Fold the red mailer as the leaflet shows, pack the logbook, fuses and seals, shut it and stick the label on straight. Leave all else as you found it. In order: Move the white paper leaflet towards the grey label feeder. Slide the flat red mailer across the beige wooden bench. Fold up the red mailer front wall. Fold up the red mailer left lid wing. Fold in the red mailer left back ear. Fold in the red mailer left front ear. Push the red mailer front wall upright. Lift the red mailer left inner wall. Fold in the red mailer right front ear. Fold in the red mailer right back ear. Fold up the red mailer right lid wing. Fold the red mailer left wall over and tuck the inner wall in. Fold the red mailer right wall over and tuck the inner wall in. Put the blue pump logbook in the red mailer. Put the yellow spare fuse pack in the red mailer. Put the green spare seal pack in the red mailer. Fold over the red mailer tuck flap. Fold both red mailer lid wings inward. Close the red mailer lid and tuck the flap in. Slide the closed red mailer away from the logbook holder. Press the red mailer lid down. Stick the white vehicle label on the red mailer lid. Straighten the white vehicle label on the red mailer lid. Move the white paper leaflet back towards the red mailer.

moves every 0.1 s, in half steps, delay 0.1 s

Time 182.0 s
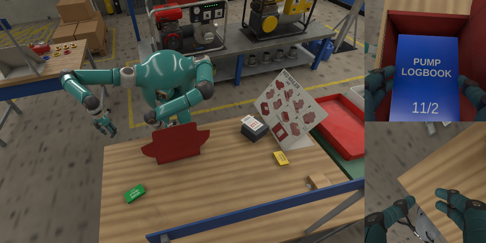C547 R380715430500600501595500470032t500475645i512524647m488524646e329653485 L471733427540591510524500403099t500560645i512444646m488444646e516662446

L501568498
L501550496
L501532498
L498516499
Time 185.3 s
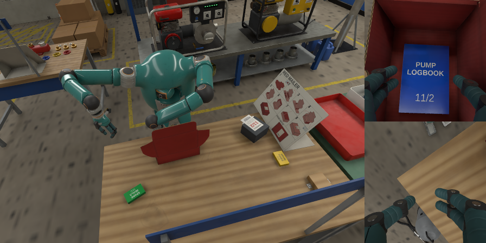C547 R380715430500600501595500470032t500475645i512524647m488524646e329653485 L471737427539591510523500403089t500554645i512448646m488449646e516665446

L516430514496494500500t500495500i500504500
L540458530493490502500t500502500i500503500
L564482545490482503500t500493501i500511500m500510500
L579496553487476506500t500496500i500501500m500501500
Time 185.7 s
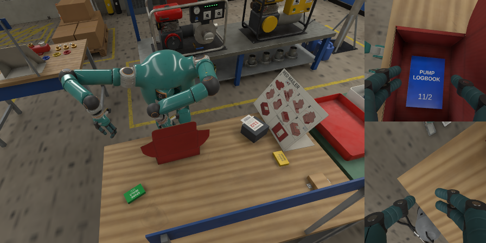C547 R380715430500600501595500470032t500475645i512524647m488524646e329653485 L477724432538592508529496404081t500552645i512454646m488453646e523655447

L587500553485474505500t500491500i500505500m500505500
L593502543485474505500t500500499i500496500m500496500
L598502528487472506500t500501500m500497500
L602502506489470507500e607492552
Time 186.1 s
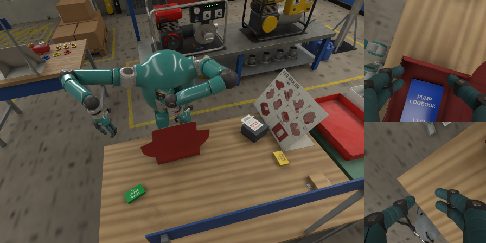C547 R380715430500600501595500470032t500475645i512524647m488524646e329653485 L499724442532595504550486414074t500546645i512456647m488455646e551651456

L602504484488470508500t500501500e598498558
L600504471488472508500e589502560
L600504465491474507500e582506562
L599502462491474507500e570510560
